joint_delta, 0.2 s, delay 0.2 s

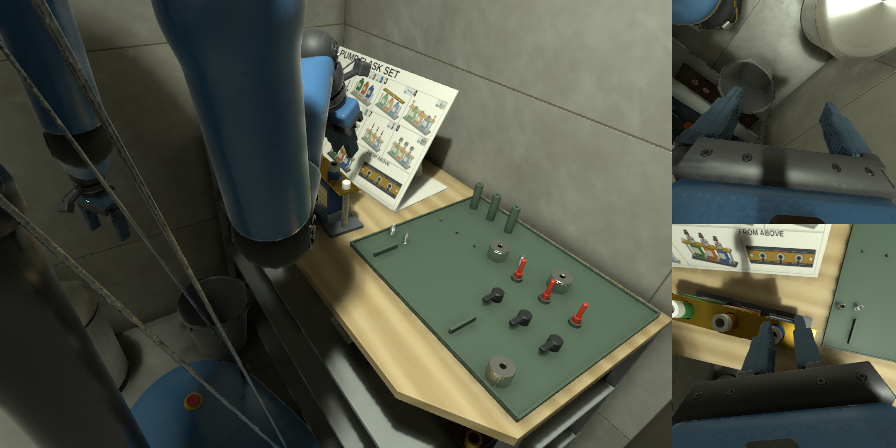R joints -34 4 114 -13 -96 -153, 475 -5 907, 43 3 -90, 6 -100 0, 26. L joints 78 -3 71 0 -68 -60, 143 510 606, 0 0 -100, -30 95 0, 94. Torso joints 682. Base. Camera -111 -480 1290, 61 51 -61, 66 -75 2

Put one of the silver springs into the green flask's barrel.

R618505426553497478500 L500500500500500500500 B500500500
